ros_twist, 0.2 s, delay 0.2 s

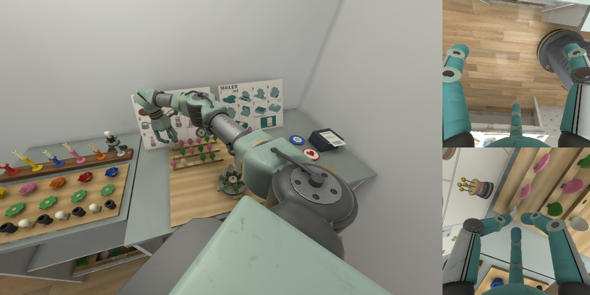R 647 -343 103, -6 -15 -99, -81 58 -5, 18, tips 0 -17 146, 15 8 147, -15 8 147. L 554 334 340, 0 0 -100, 0 -100 0, 142, tips 0 82 147, 71 -41 147, -71 -41 147. Base. Head -51 45. Camera 80 -62 612, 45 -55 -70, -77 -63 0

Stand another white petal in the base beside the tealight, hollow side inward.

right_twist: {linear: {x: 0.000, y: 0.000, z: 0.000}, angular: {x: 0.00, y: 0.00, z: 0.00}}
right_gripper: {position: 0.018}
right_thumb: {thumb_x: 0.000, thumb_y: 0.000, thumb_z: 0.000}
right_index: {index_x: 0.000, index_y: 0.000, index_z: 0.000}
right_middle: {middle_x: 0.000, middle_y: 0.000, middle_z: 0.000}
left_twist: {linear: {x: -0.001, y: -0.002, z: 0.001}, angular: {x: 0.00, y: 0.00, z: 0.00}}
left_gripper: {position: 0.142}
left_thumb: {thumb_x: 0.000, thumb_y: 0.000, thumb_z: 0.000}
left_index: {index_x: 0.000, index_y: 0.000, index_z: 0.000}
left_middle: {middle_x: 0.000, middle_y: 0.000, middle_z: 0.000}
cmd_vel: {linear: {x: 0.000, y: 0.000}, angular: {z: 0.00}}
head: {pan: 0.00, tilt: 0.00}
